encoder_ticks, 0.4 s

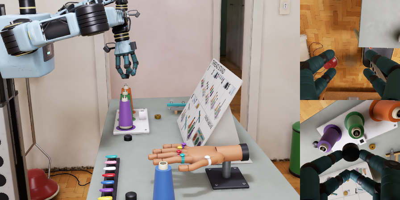R joints 104 23 -96 106 93 -90 19, 434 -38 212, 15 -9 -98, 45 89 -1, 23, tips 18 -18 130, 19 21 131, -19 5 126, -19 -5 126. L joints 139 79 -118 101 -78 108 -68, 408 422 310, 0 0 -100, 0 -100 0, 50, tips 19 33 131, 19 -33 131, -19 -33 131, -19 33 131. Torso joints 674. Base. Camera 443 -1504 510, 5 96 -27, 100 -6 -3
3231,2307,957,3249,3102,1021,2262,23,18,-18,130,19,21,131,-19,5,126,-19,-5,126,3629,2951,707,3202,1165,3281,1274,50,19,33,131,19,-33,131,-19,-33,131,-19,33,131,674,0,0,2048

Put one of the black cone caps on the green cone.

3187,2265,928,3235,3053,1062,2294,8,18,6,120,19,-16,111,-19,-12,115,-19,12,115,3629,2951,708,3203,1165,3281,1275,50,19,33,131,19,-33,131,-19,-33,131,-19,32,131,674,0,0,2048
